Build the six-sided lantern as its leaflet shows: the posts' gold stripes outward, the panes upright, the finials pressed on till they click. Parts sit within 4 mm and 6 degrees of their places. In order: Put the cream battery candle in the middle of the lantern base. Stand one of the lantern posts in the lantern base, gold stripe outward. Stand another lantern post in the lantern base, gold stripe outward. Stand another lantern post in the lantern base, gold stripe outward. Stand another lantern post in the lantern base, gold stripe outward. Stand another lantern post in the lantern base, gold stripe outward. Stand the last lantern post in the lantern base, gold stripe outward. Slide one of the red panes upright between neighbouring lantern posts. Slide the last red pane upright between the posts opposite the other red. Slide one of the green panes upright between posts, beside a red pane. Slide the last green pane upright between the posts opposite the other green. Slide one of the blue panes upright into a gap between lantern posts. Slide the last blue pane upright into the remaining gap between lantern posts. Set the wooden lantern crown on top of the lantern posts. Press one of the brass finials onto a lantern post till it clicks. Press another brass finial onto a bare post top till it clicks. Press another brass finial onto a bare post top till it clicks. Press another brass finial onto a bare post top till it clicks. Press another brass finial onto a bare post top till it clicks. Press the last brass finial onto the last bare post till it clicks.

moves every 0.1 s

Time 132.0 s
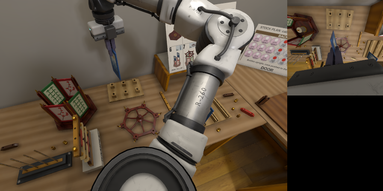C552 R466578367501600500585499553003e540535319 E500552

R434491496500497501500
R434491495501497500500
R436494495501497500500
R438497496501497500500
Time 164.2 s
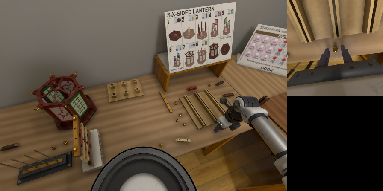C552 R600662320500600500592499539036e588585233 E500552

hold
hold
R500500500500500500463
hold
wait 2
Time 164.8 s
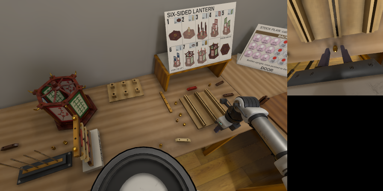C552 R600662320500600501592499539027e588585233 E500552

hold
hold
R500499500
R500490500
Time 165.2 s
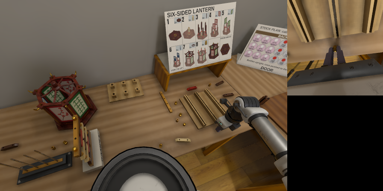C552 R600662320500600501592499539012e588585233 E500552

R497480501
R484472503500499500500
R468468506500498500500
R455468509500496500500
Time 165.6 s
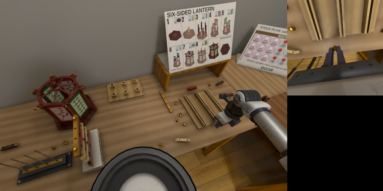C552 R593652322501600501592499540012e589579232 E500552

R447472510499495500500e502490512
R442477510499495501500e503493516
R441480511500495501500
R441481511500495501500
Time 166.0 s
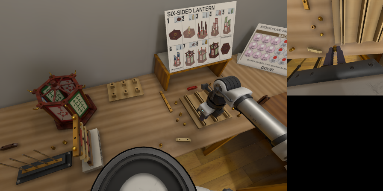C552 R570640326501600501588499547012e590573239 E500552

R441479511500495501500
R440482510500495501500
R440482511500495500500e499494540
R441481511500496500500
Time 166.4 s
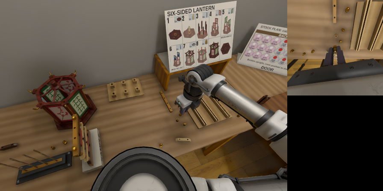C552 R545633331501600501585499553012e590571253 E500552

R441482511500496501500
R441483511500495501500
R440481511500495500500
R440481511500495500500
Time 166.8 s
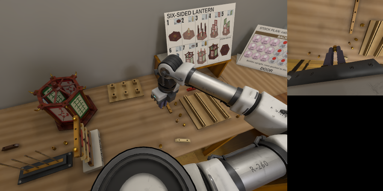C552 R520627336501600501581499558012e586568275 E500552

R441481511500495500500
R441481511500495501500
R441482510500495501500
R441482510500495500500
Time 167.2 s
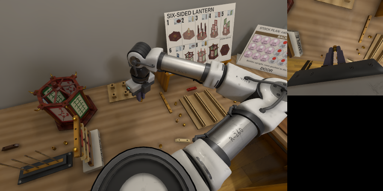C552 R495619341500600501577499564012e574562298 E500552

R441482511500495500500
R440481511500495501500
R441481511500495501500
R441482511500495500500e449493536
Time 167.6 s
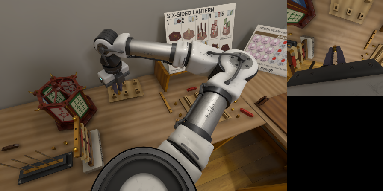C552 R470611346500600500572500570012e555556317 E500552

R441482511501495500500e448492531
R440482511501495500500
R440483511500495501500
R443488510500495501500
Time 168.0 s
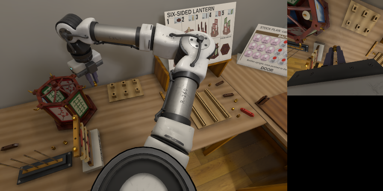C552 R444602351500600500566500575012e531551329 E500552

R447494510501496500500
R457504509501497500500
R469513506501497501500
R485517504
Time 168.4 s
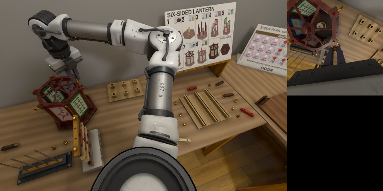C552 R426603354500600501562500578012e514551334 E500552

R496515502
R500509501
hold
R501501500
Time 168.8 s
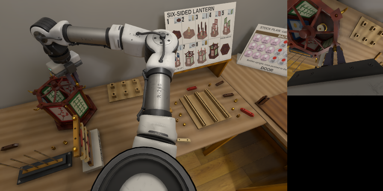C552 R424607355499600501562500578012e513554335 E500552

hold
hold
hold
R500501500500500499500
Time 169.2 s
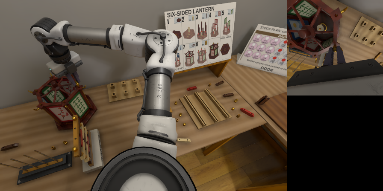C552 R425607355499600501562500578012e513554335 E500552

R500503499
R500505499499500499500
R500506500
R500507500
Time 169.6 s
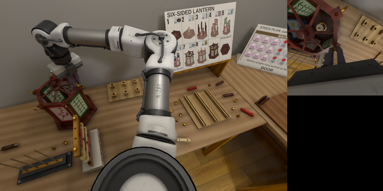C552 R425609354501600500562500578012e512554335 E500552

R500508500
R500509500
R500509500
R500511500
